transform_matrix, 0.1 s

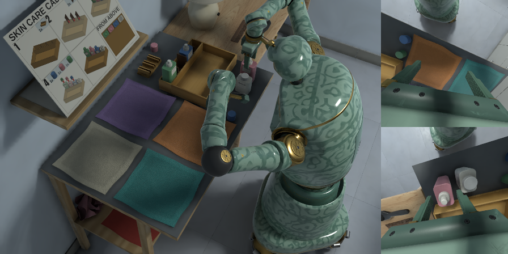R 379 -253 116, -1 1 -100, 21 98 1, 58. L 406 162 187, 0 0 -100, 0 100 0, 110. Base. Camera 196 1164 1481, 18 -58 -79, -95 -31 1
right matrix: -0.977 0.212 -0.005 0.379 0.212 0.977 0.008 -0.253 0.007 0.007 -1.000 0.116; gripper: 0.058
left matrix: -1.000 -0.001 -0.002 0.406 -0.001 1.000 0.000 0.162 0.002 0.000 -1.000 0.187; gripper: 0.110
base: 0.000 0.000 0.000

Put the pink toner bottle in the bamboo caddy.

right matrix: -0.977 0.212 -0.005 0.379 0.212 0.977 0.007 -0.253 0.007 0.006 -1.000 0.111
left matrix: -1.000 -0.001 -0.001 0.406 -0.001 1.000 0.000 0.162 0.001 0.000 -1.000 0.187
